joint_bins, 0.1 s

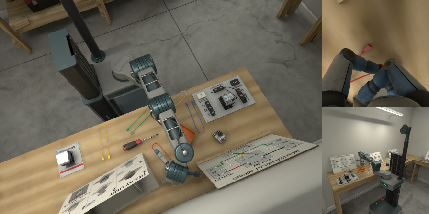R joints 57 32 68 31 43 87 30, 96 -635 887, -4 12 -99, -95 -30 0, 0, tips 0 -3 137, -23 0 98, 0 16 136, -131 0 131. Torso joints 574. Base. Camera 77 -739 1996, 8 38 -92, 93 -37 -7

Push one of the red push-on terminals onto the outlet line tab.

128 128 128 128 128 128 128 0 128 128 128 128 128 128 128 128 128 128 128 128 128 128 128 128
